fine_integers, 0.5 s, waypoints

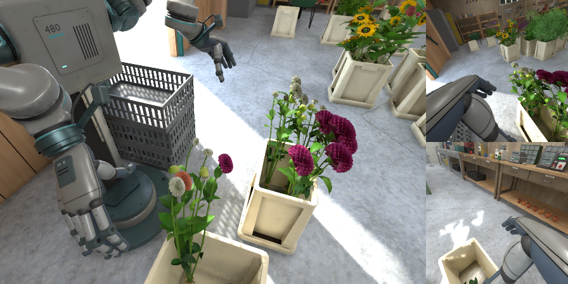R 537 -211 807, 31 39 -87, 67 -74 -9, 93, tips 14 -30 111, 21 121 108, 4 123 111, -13 121 109, -29 117 86. L 444 285 846, 43 9 -90, 20 -98 0, 93, tips 15 10 122, 21 -103 119, 4 -105 123, -13 -106 119, -28 -102 98. Camera 759 -301 1146, -38 62 -68, 84 54 2
53655,-21056,80721,-26306,-9818,-6385,9310,1445,-2985,11071,2134,12076,10770,381,12274,11120,-1266,12150,10933,-2941,11693,8574,44384,28496,84607,-30020,-3048,-6939,9310,1496,976,12201,2127,-10341,11905,394,-10490,12290,-1257,-10561,11937,-2832,-10153,9841

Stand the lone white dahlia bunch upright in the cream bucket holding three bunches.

52494,-20650,72747,-23597,-12341,-8300,9310,1515,-2201,11552,2131,11489,11163,383,11701,11607,-1271,11812,11172,-2885,11226,9051,39284,32040,89890,-29401,-5060,-6757,9310,1495,976,12201,2128,-10340,11906,393,-10490,12291,-1258,-10562,11937,-2832,-10153,9841
